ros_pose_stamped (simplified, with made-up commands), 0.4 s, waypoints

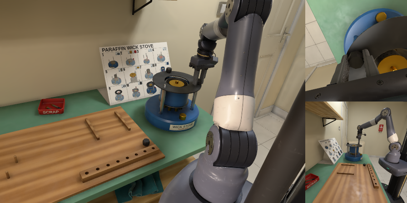R 360 -361 214, 0 0 -100, 31 95 0, 28. Base. Camera -44 524 650, 51 -69 -51, -77 -64 10
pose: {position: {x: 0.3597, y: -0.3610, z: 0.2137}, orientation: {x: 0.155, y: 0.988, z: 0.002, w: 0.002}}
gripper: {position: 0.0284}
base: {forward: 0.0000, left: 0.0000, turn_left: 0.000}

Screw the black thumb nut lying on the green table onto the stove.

pose: {position: {x: 0.3599, y: -0.3614, z: 0.2134}, orientation: {x: 0.279, y: 0.960, z: 0.001, w: 0.002}}
gripper: {position: 0.0404}
base: {forward: 0.0001, left: 0.0000, turn_left: 0.000}
